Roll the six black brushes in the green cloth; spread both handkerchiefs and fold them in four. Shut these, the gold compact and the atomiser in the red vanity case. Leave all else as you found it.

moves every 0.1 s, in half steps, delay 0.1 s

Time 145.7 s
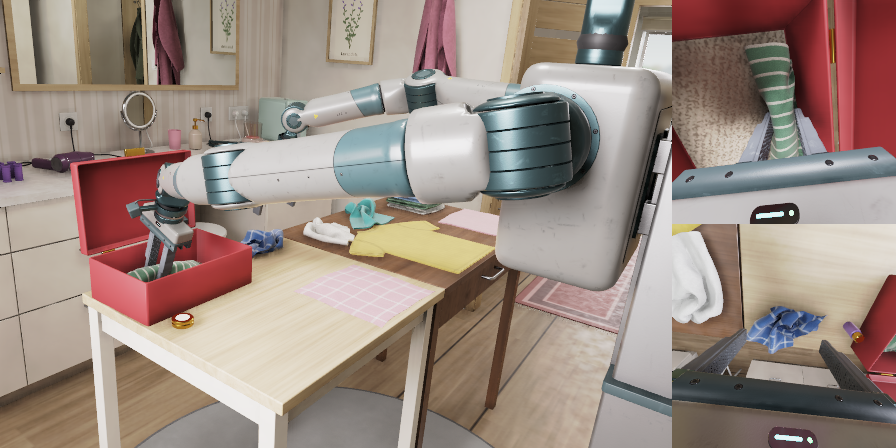C516 R462602609480597514440500420128e556516584 L399630539472594521425465557041e463546457

L504498500500500500503
L504496500
L506490498
L508480497
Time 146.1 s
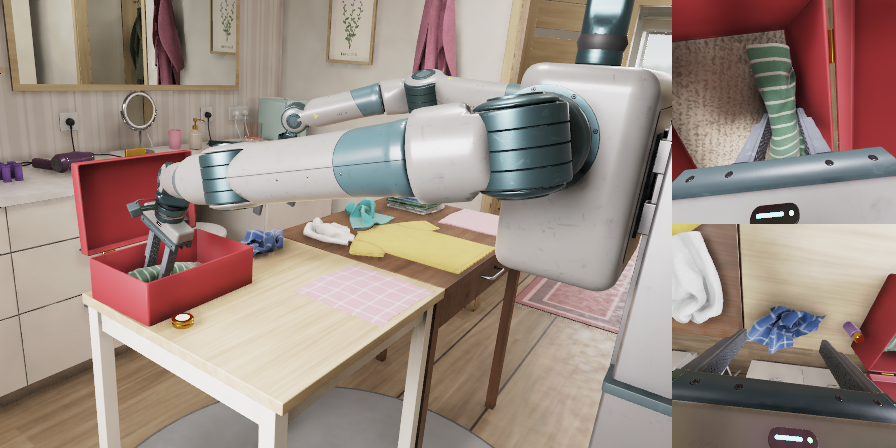C516 R462602609480597514440500420128e556516584 L400630538472594521425465557044e463546456

L511472495
L512466492
L512462492
L513462494
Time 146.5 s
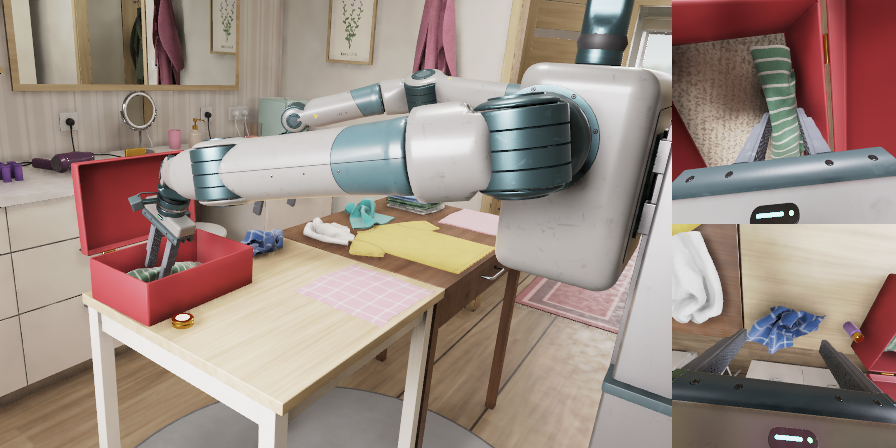C516 R462602609480597514440500420128e556516584 L401625538472594521425465557044e460544453

L513464491e478470474
L515464493e480466472
L514462489499500498500
L523452480494500494500
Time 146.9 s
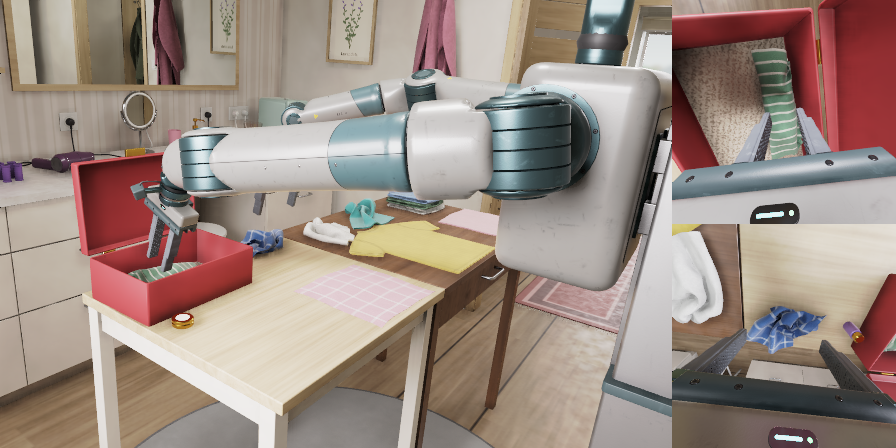C516 R462602609480597514440500420128e556516584 L403618536472594521425465556044e457539448

L531438471491500489500
L537426462489500486500
L540424458488500484500
L536432463489500486500
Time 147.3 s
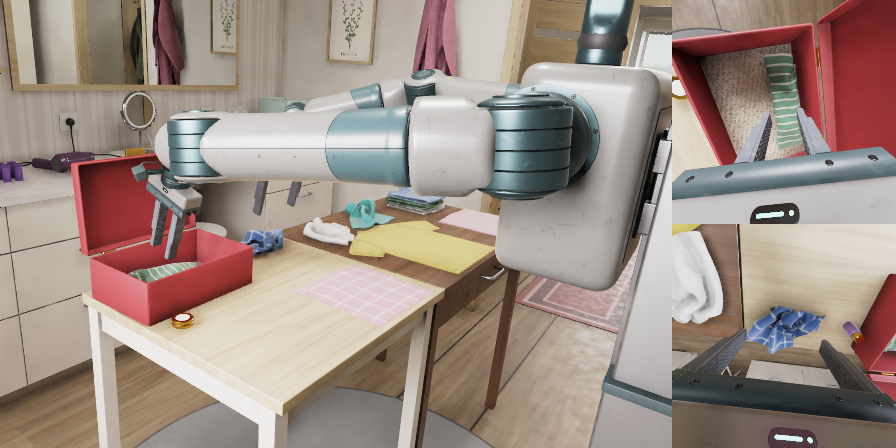C516 R462602609480597514440500420128e556516584 L408608531477596517424472558044e454533444

L529446472491500489500
L520468483
L511486491497500495500
hold
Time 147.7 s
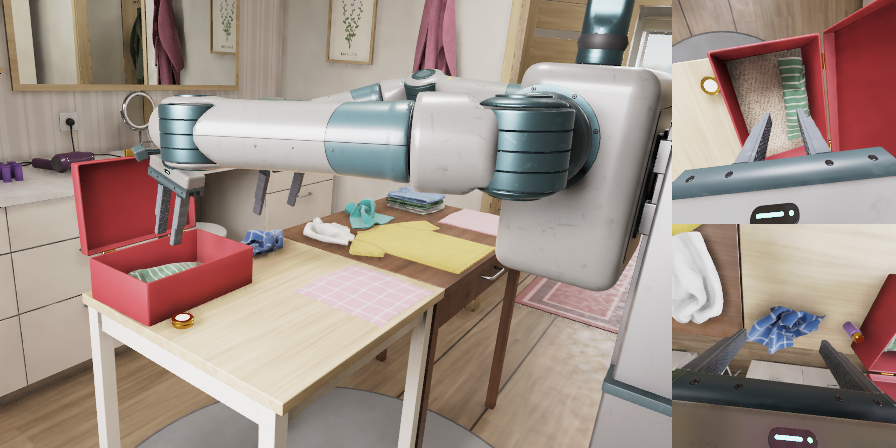C516 R462602609480597514440500420128e556516584 L412600527482598512422478559044e452527440

hold
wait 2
R501500502 L501500502
Re498496497 Le497496492
Re498500497 Le497500492
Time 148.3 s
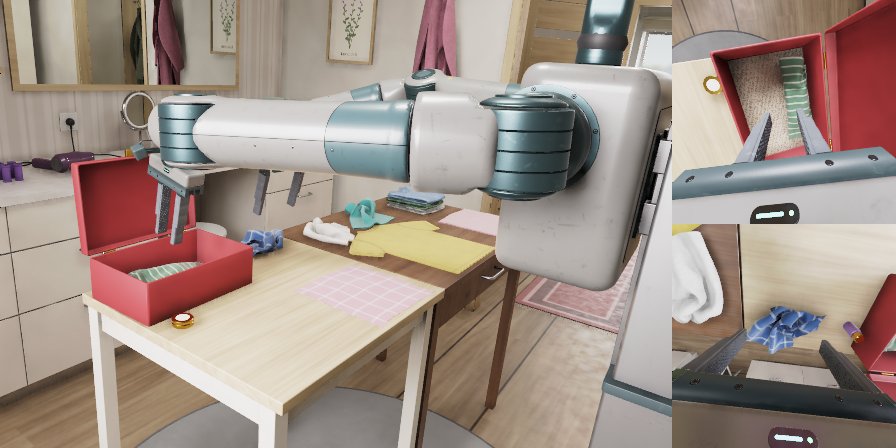C516 R462602609480597514440500420128e556516584 L412600526484598512422480559044e452527440

R503500501e499504498 L503500501e496504491
Re499506498 Le496510491
Re501510497 L503498501e496514491
Re501514497 Le496518491
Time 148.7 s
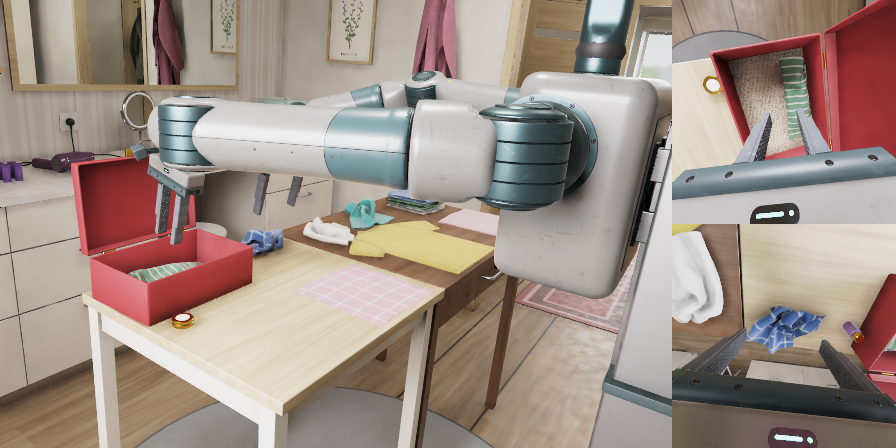C516 R462602609480597514440500420128e557518584 L412600526484598512422480559044e452528440

Re501516497 Le497520492
Re500516496 Le497520492
Re500518496 Le498522494
Re498520494 Le498522494
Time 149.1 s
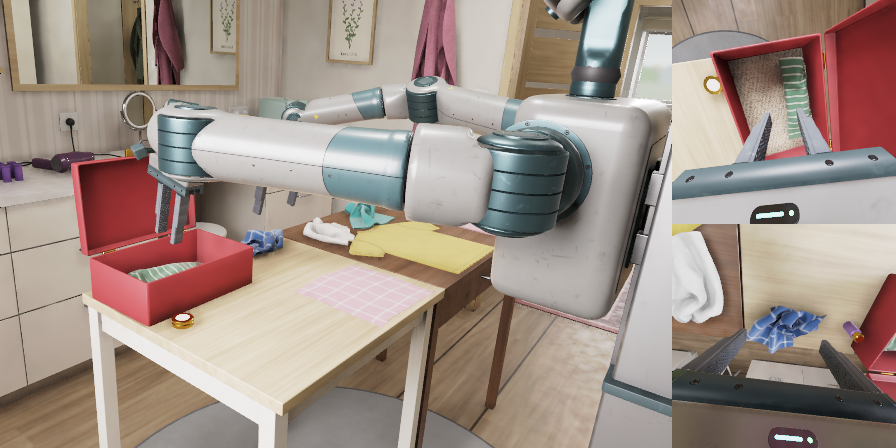C516 R462602609480597514440500420128e557521584 L412599526484598512422480559044e452532440

Re498520494 Le498522494
R501502502e497520492 L501500502e500520496
Re497518492 Le500520496
Re497516492 L503502501e500516496
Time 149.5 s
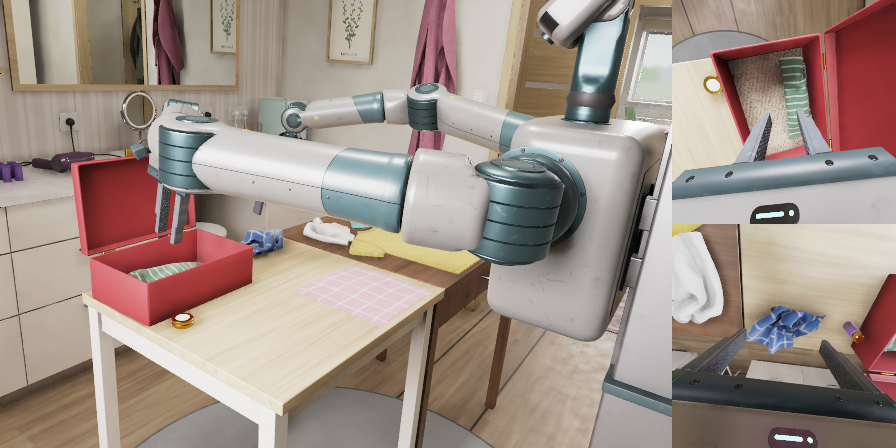C516 R462602609480597514440500420128e558525584 L412599526484598512422480559044e452536440

R502504499e497512492 L503502501e500512496
Re496508493 Le500510496
hold
hold
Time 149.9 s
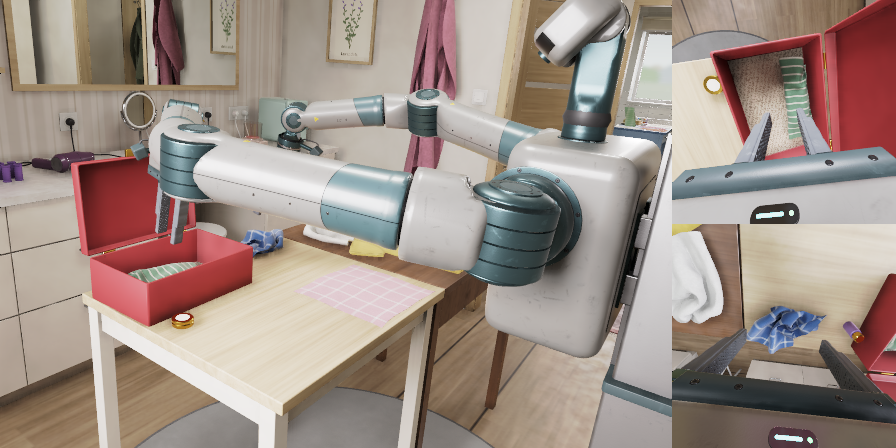C516 R462602609480597514440500420128e558528584 L412599526484598512422480559044e452539440

hold
R495508503502500503487 L516500499501494502500
R487514506503500505462 L532498498503486501496
R476520511506498510500 L554494496507476500500
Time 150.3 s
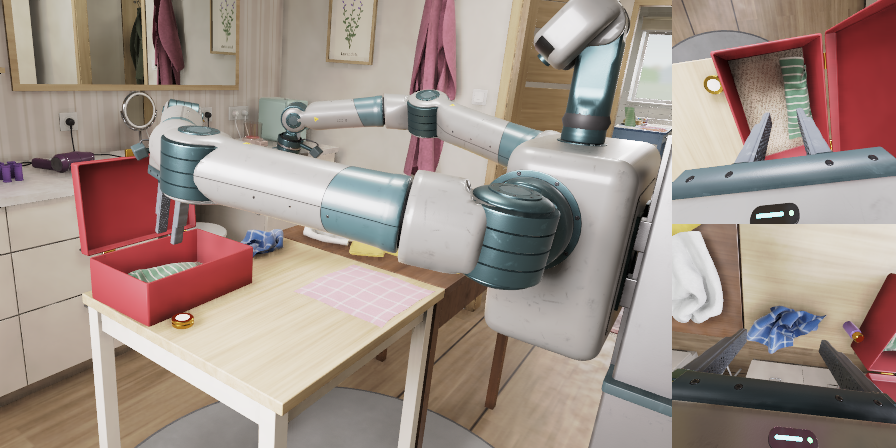C516 R462602609480597514440500420115e558529584 L412599526484598512422480559044e452539440

R468526513510498512474 L571490495510468501497
R463530517512500516500 L581488493512462500500
R462532515512500516482 L587488494512460500500
R460536516510500515500 L589492498512460497500
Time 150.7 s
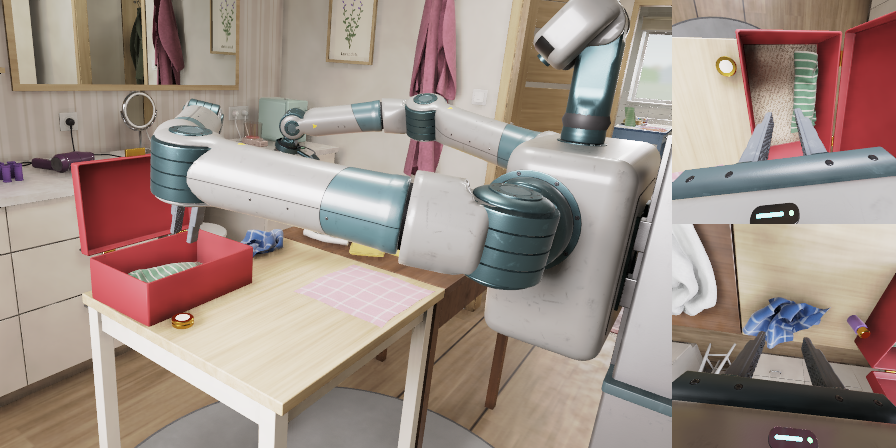C516 R457606611474595519441500419064e557531583 L422598525481597514413476544037e450538434

R460540516509500513491 L589498505513462499496e496490483
R462546515508500512500 L587508513513462499500
R463550517506500510492 L584516520513462499500
R463552517505500508500 L584522524515462497500
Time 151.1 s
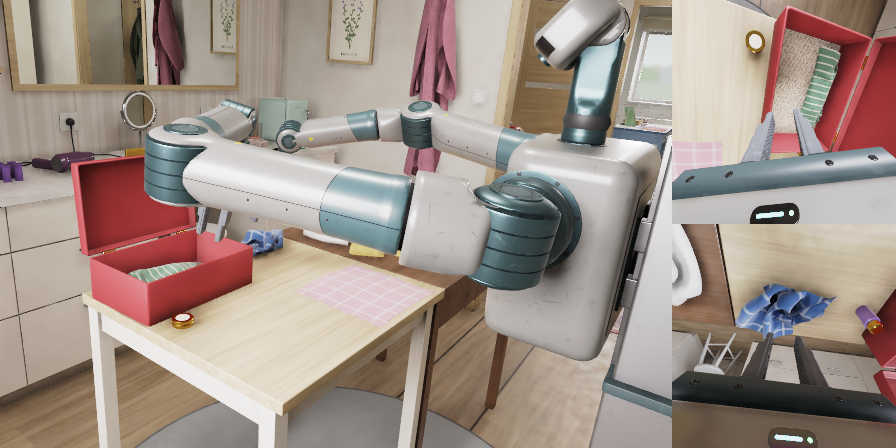C516 R450612613467591524441500419037e554536582 L437597526477596517406474521033e450537431

R464554514505500508495 L584524527516462499497
R470548512 L570520524514468500500
R478538510505500504500 L555514519510474501500
R487522506 L535510511
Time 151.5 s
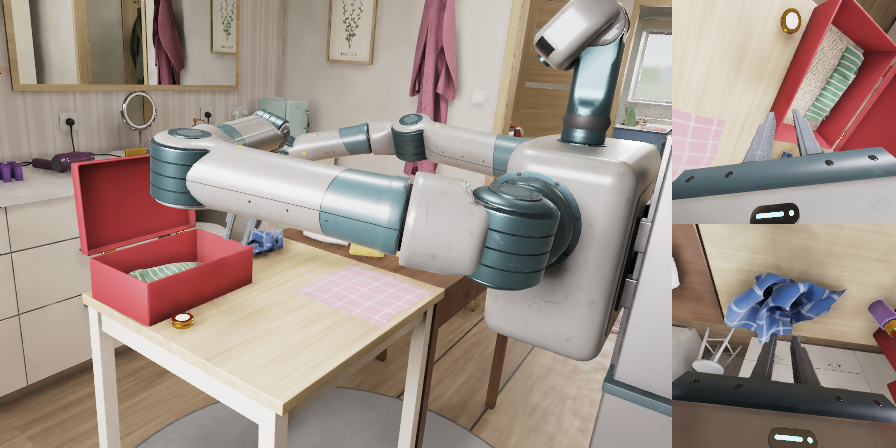C516 R444620616464589526441500419024e550544578 L450600529473594520404473499030e451540435

R495512503502500503500 L519506507
R498504501 L509504503502498499500
hold
hold
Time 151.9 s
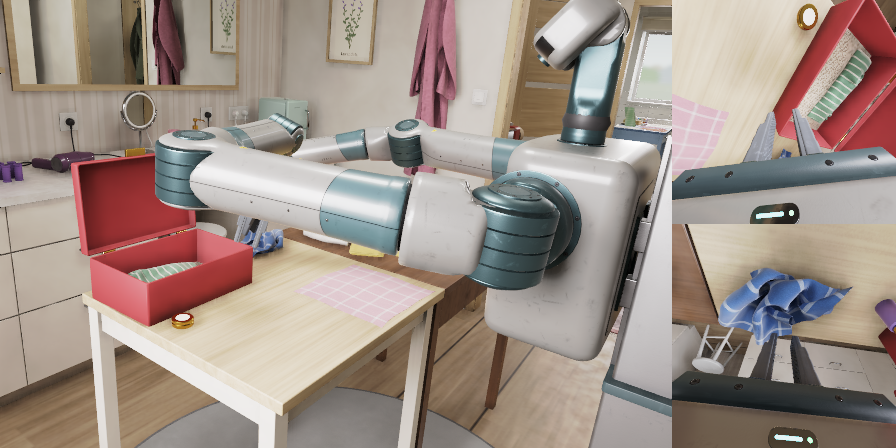C516 R442623616462588528441500419024e548546577 L454601531472594520404473491030e451540437

hold
hold
R498508504
R496514505
R490522506
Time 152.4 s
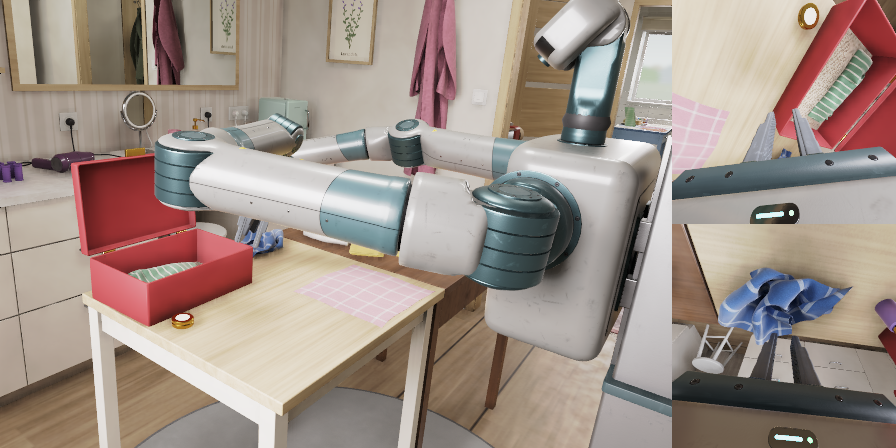C516 R442623617462588528441500419024e548547577 L454601531472594521404473491030e451541437

R488528508
R485532510
R486532511
R488530510
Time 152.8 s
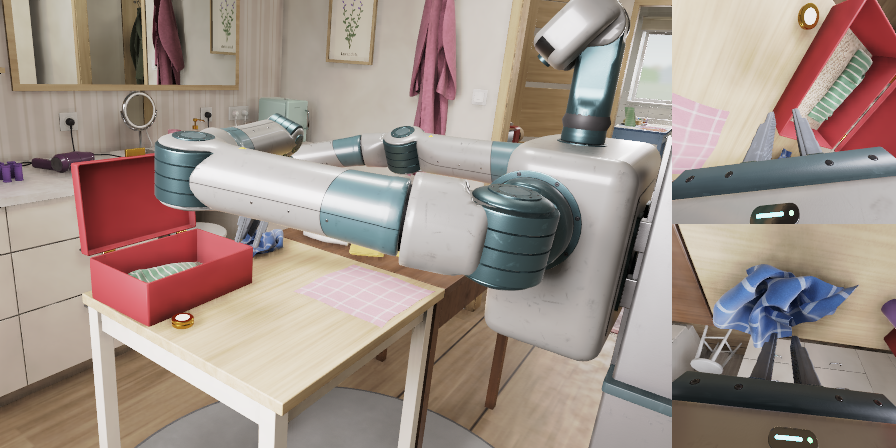C516 R440626618462588528441500419024e545551573 L454601531472594521404473491030e451541437

R491524508
R494518506
R496512505
hold
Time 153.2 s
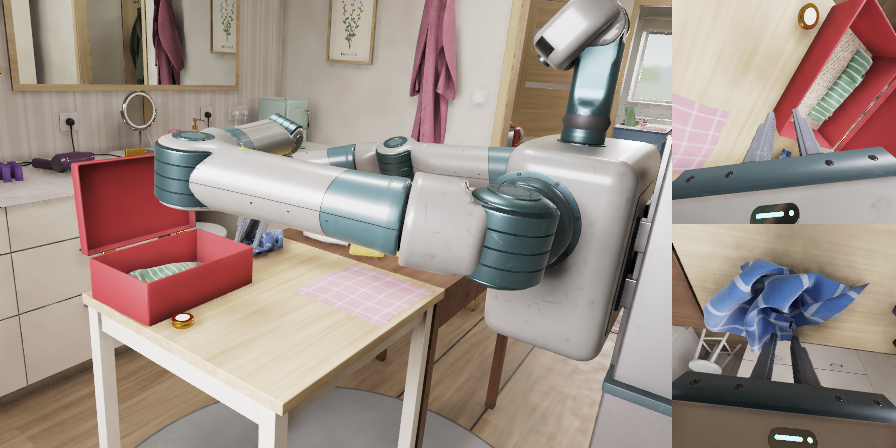C516 R438630619462588527441500419024e541556568 L454601531472594521404473491030e451541437

R501506502500500500497
R501504502
hold
hold
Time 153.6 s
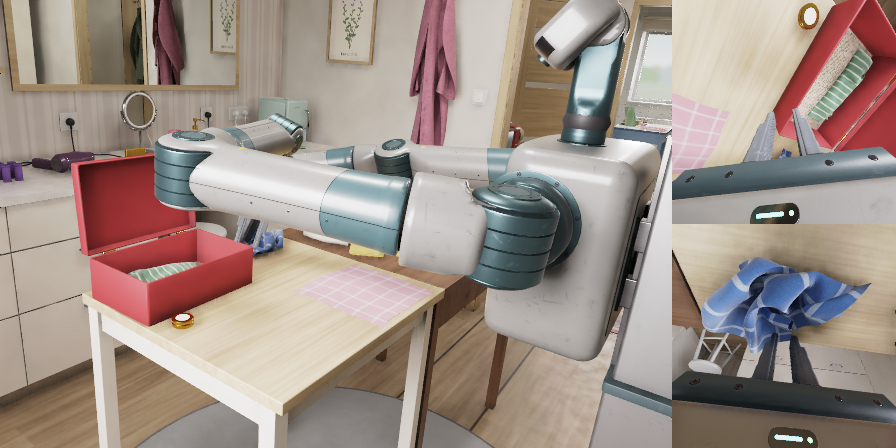C516 R438631619462588528441500419021e540557567 L454601531472594521404473491030e451541437

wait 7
R498504501
R498506501
R497508502
hold
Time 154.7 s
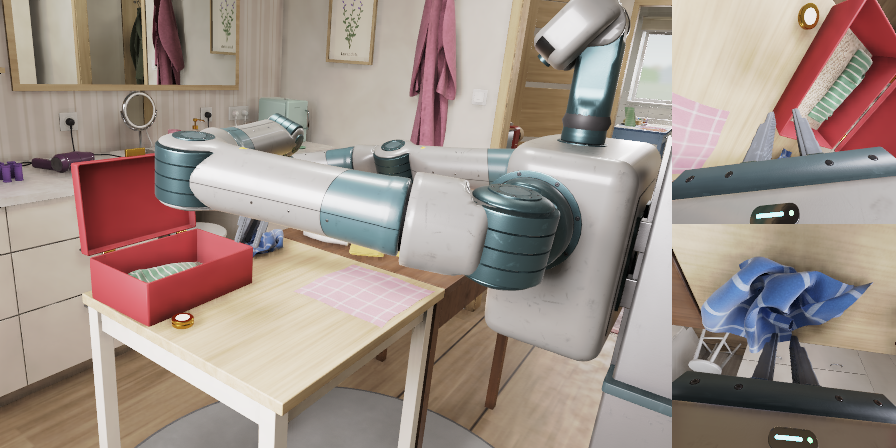C516 R438631619462588528441500419021e540558567 L454601531472594521404473491030e451541437

hold
hold
R501510502
hold
R501510502500500500496
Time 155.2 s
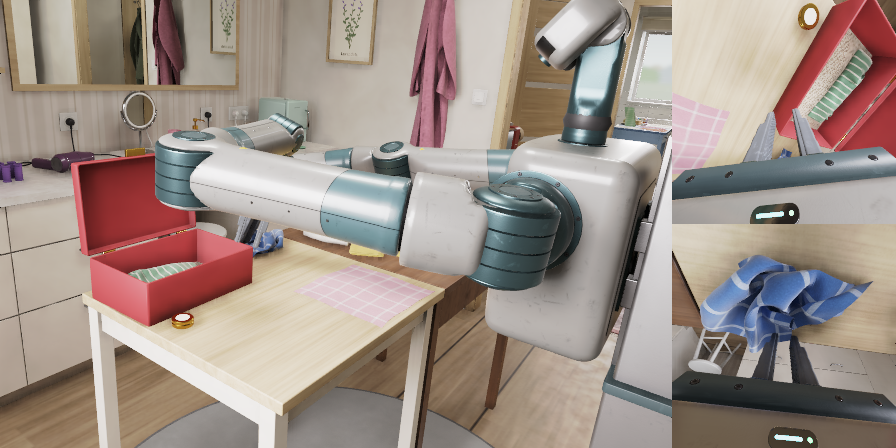C516 R438631619462588528441500419021e539559565 L454601531472594521404473491030e451541437

hold
hold
hold
R499510503500500500496
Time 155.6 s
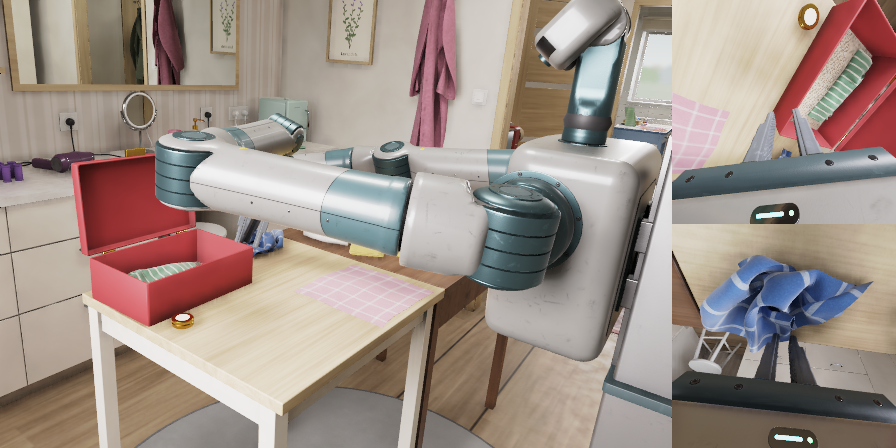C516 R438631619462588528441500419017e539559566 L454601531472594521404473491030e451541437

hold
R500510500
hold
R501510502499500498493
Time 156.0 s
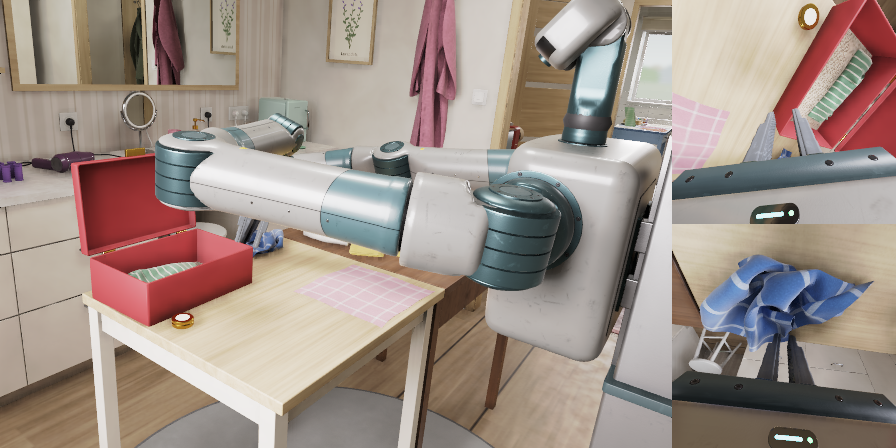C516 R438631619462588528441500419013e539559565 L454601531472594521404473491030e451541437

R501510502499500498493
hold
hold
hold
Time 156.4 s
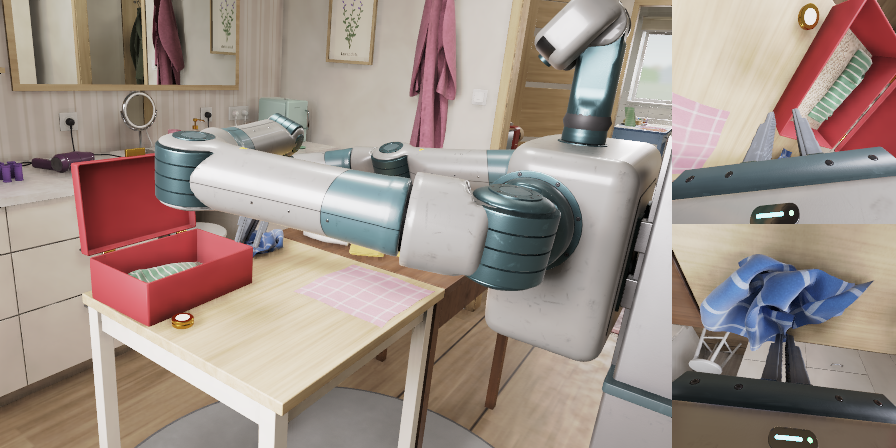C516 R438631619462588528441500419006e538559565 L454601531472594521404473491030e451541437

R501512502
hold
hold
R500510500
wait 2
R501512502
hold
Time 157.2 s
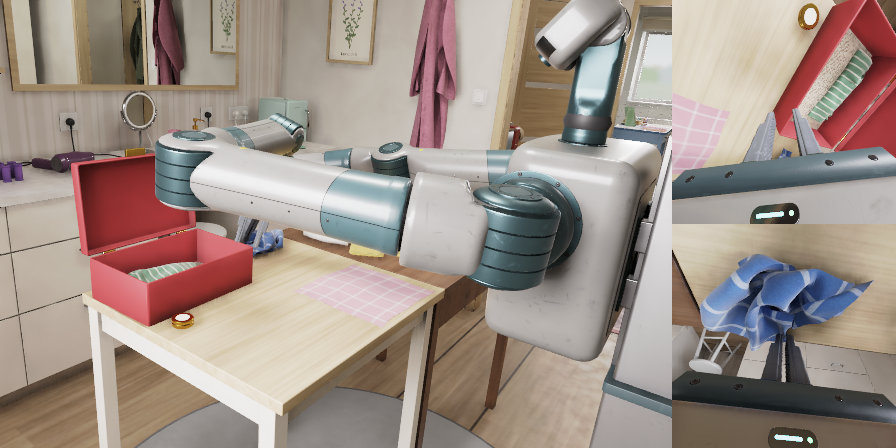C516 R437631619462588528441500419006e538559564 L454601531472594521404473491030e451541437

hold
R501510502
hold
hold
R500512500
hold
hold
hold
hold
hold
hold
R501510502
hold
R501512502
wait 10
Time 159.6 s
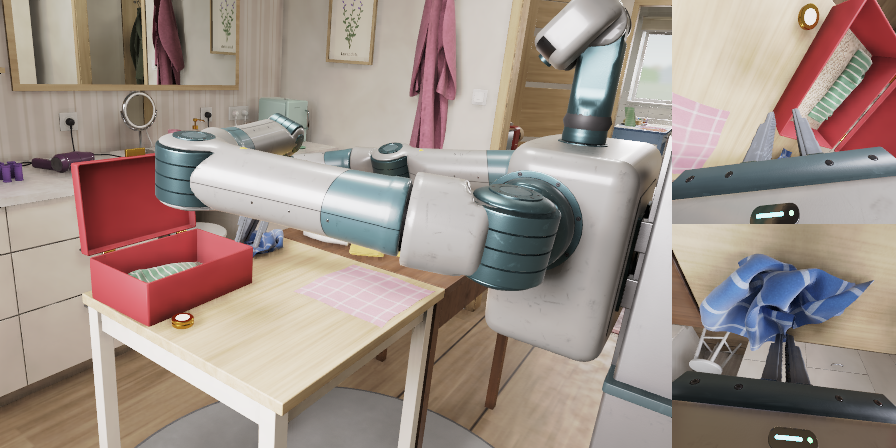C516 R437631619462588528441500419006e538559564 L454601531472594521404473491030e451541437

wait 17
R501502502
R504498500
R507490500
R512480500500500500490
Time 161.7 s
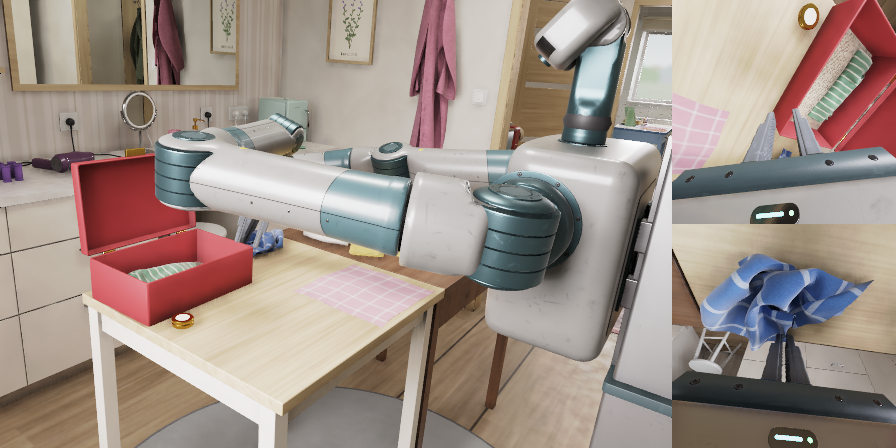C516 R437631619462588528441500419006e538559565 L454601531472594521404473491030e451541437

R516474502
R518472503498502501500
R524470511494510502500
R529470519491518504500
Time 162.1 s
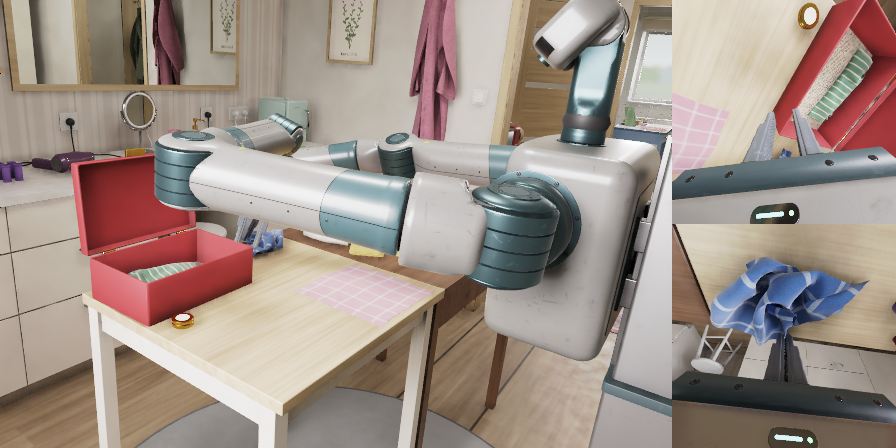C516 R439627619462588528441500420002e543553571 L454601531472594521404473491030e451541437

R533470526486524504500
R537472531486528504500
R538474533484530505500
R539474534484530505500
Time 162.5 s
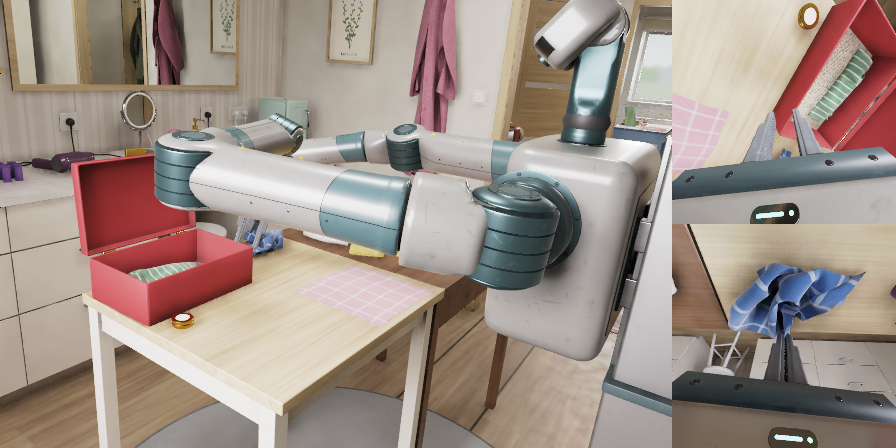C516 R444622623464589527431494427002e548549576 L454601531472594521404473491030e451541437

R539474532484530505500
R539474534486530504500
R539474534486530504500
R538476533486530504500
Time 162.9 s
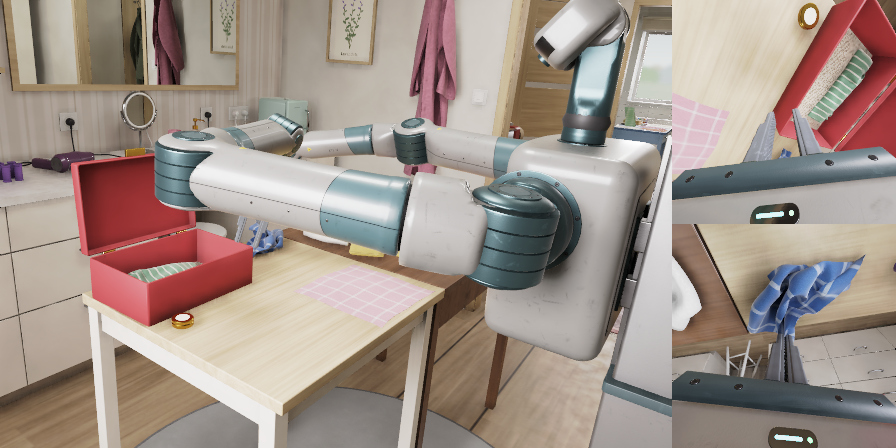C516 R451617628465590526420486441002e552545581 L454601531472594521404473491030e451541437

R532480527488524503500
R526486522489520502500
R517492515
hold
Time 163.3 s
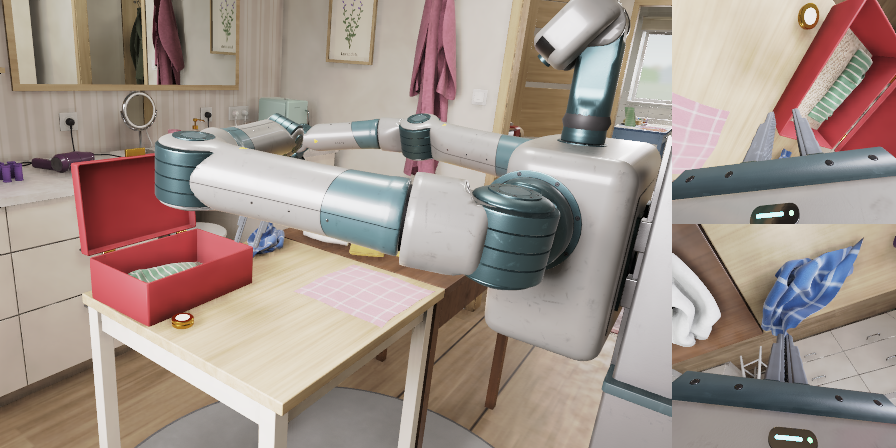C516 R456613633467591524413481455002e556543583 L454601531472594521404473491030e451541437

hold
hold
hold
hold
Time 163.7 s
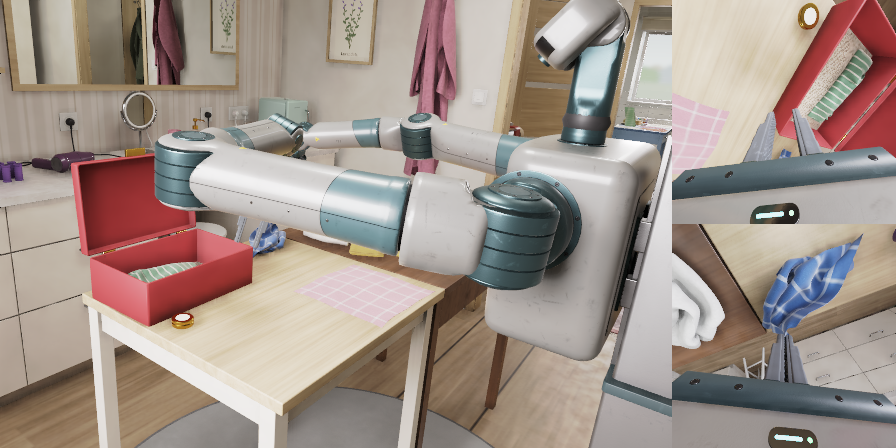C516 R457613634468592524412480457002e556543584 L454601531472594521404473491030e451541437

hold
L503502519500498500500
L508504542
L513506572503496501500
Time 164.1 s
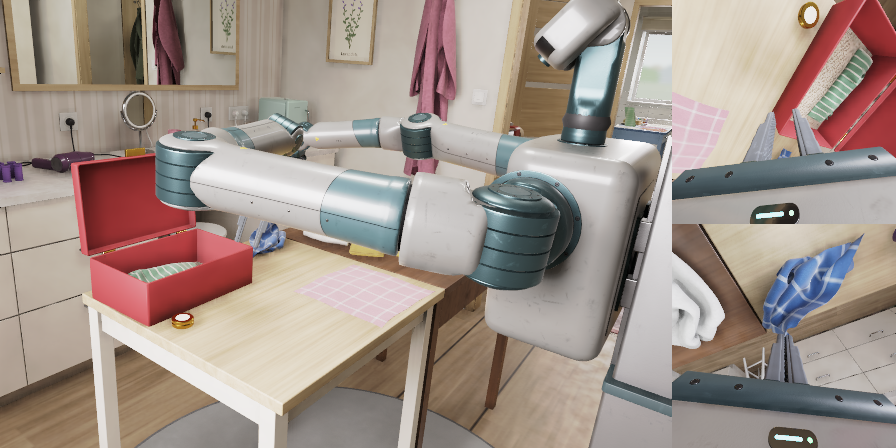C516 R457613634468592524412480457002e556543584 L454601532472594520404473491030e451541438

R501502502 L517508596503494501500
L519510611506492501500
L520510616506492501500
L517514615506492501500e550502592
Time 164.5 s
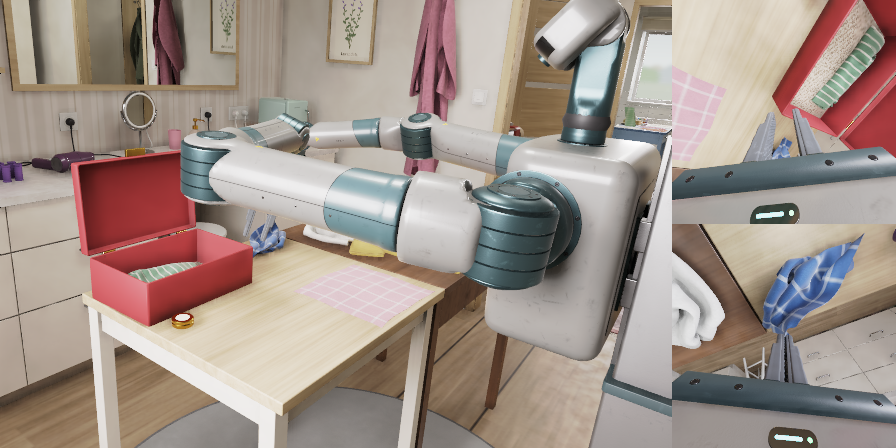C516 R457613634468592524412480457002e556543584 L457602547472594521404474487030e456542450

L510522612506492501500
L502530603
L495540591
L487548580
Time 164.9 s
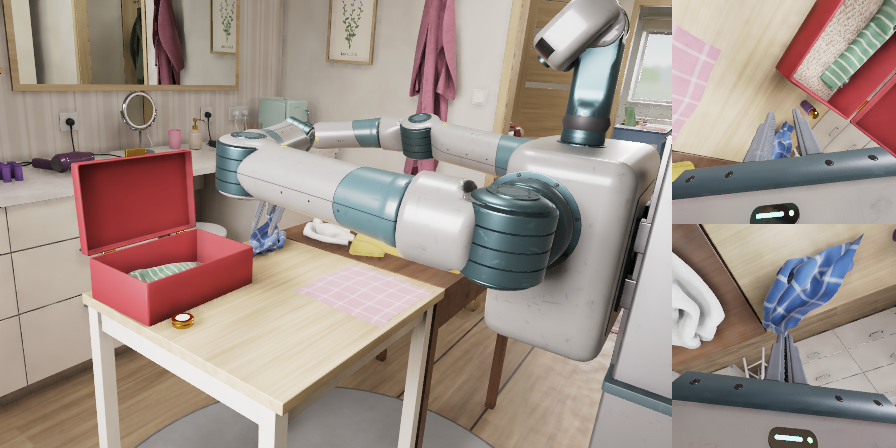C516 R457613634468592524412480457002e556543584 L458606565471593521405474483030e466544467

L481552574
L479554571
L479556568
L481548560
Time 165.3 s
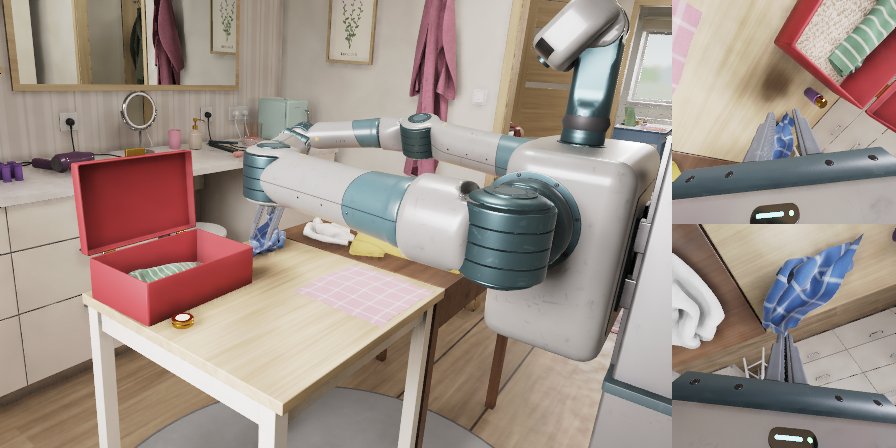C516 R457613634468592524412480457002e556543584 L455614577471593522405475482030e475549478

L485538547
L491522530
L495512515
hold
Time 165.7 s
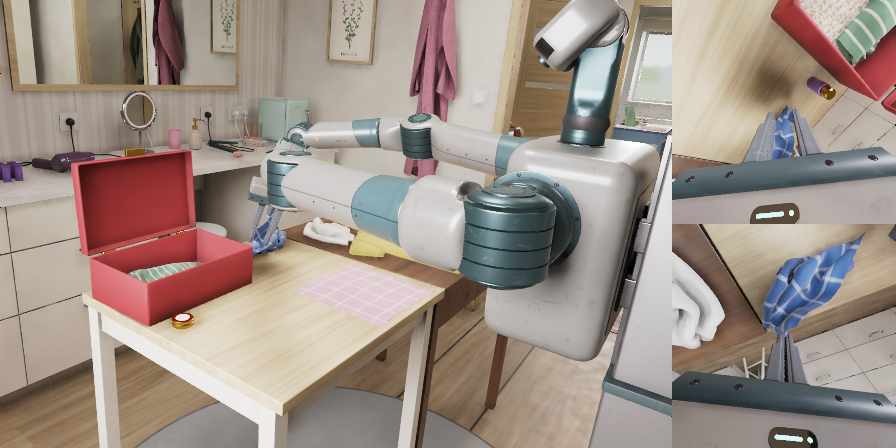C516 R457613634468592524412480457002e556543584 L453620585471593522405474482030e484554487

hold
hold
hold
L499504503500506500500
L497506502499512498496
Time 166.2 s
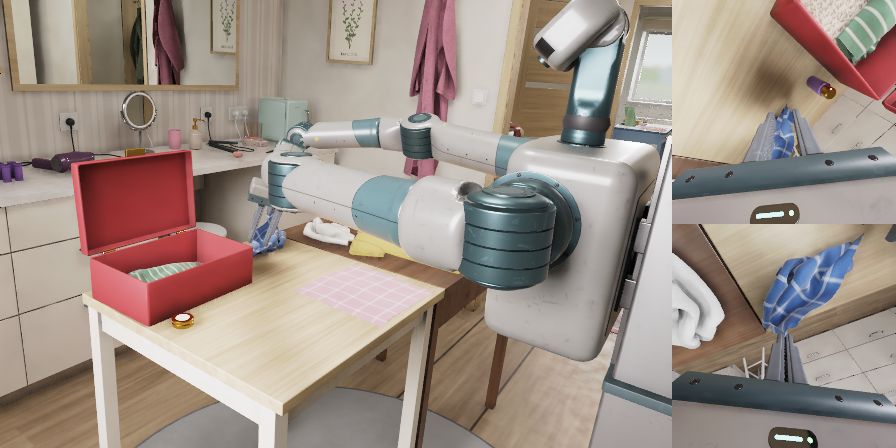C516 R457613634468592524412480457002e556543584 L453620585470593522405474482030e485554487

L495510503500520496500
L493514504500528496493
L492516505501532494500
L489516505500536493500
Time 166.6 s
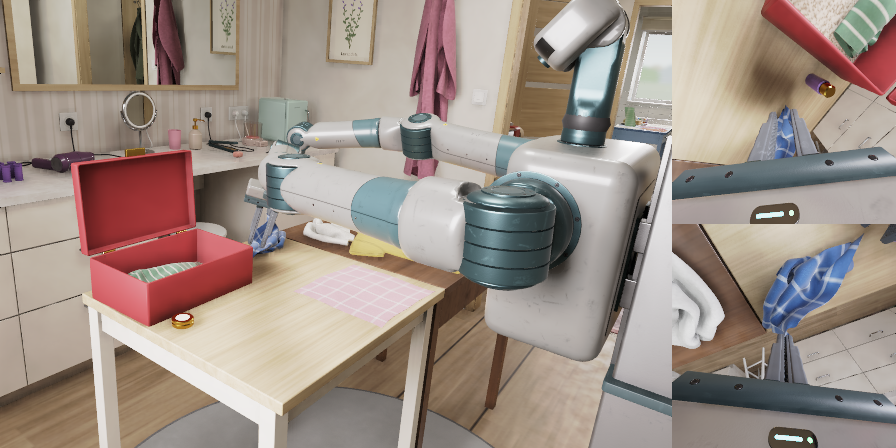C516 R457613634468592524412480457002e556543584 L452621585474593524403476492023e484555486

L489516505500536493500
L489518505498534494497
L493520507500526496500
L494522509501518497500
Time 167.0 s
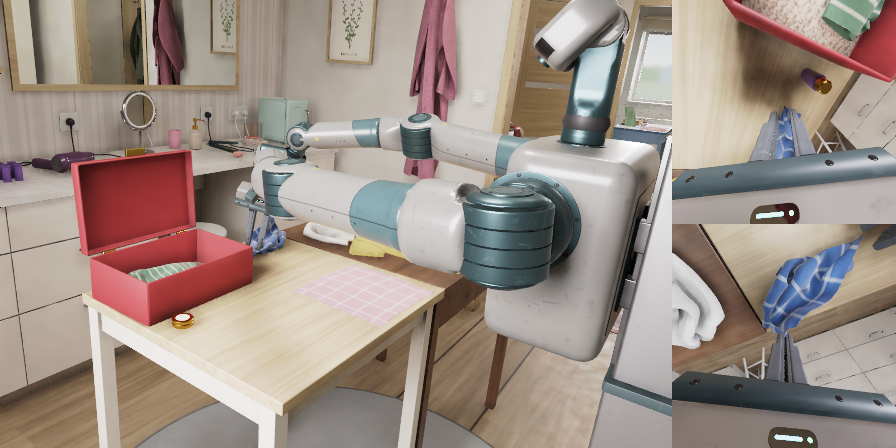C516 R457613634468592524412480457002e556543584 L450624586484594529403480512020e483557485

L495524510
L495526510500504500500
L495524508
L498520508
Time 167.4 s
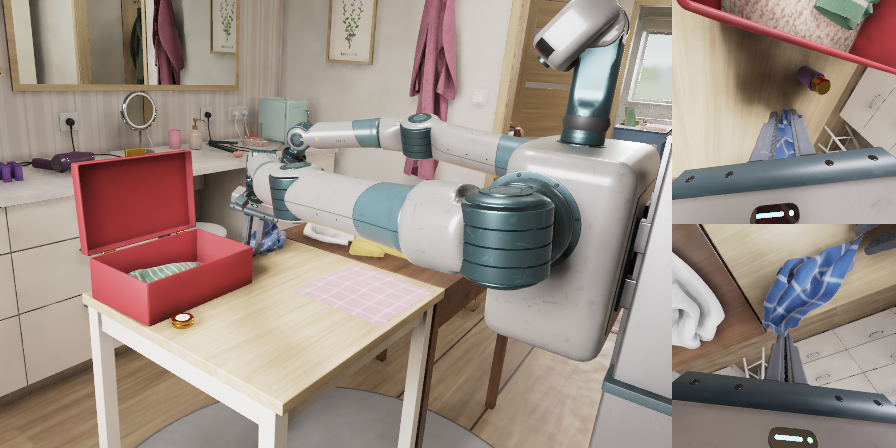C516 R457613634468592524412480457002e556543584 L449628587488595530404481519020e487559488

hold
hold
hold
L501502502
